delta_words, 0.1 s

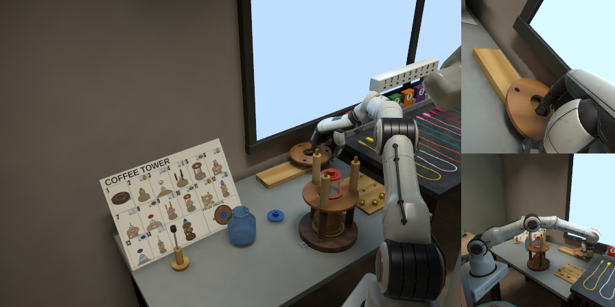R 319 866 1379, -12 99 7, -85 -14 51, 30, tips 22 32 176, 22 103 178, 9 64 89, -14 60 80, -31 59 73. Base. Camera 935, -4 52 85, 100 7 0

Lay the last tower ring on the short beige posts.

R right 2 up 43 near 25 tipaway 0 close 15t501517497i502481496m500500500r499500500l501499500
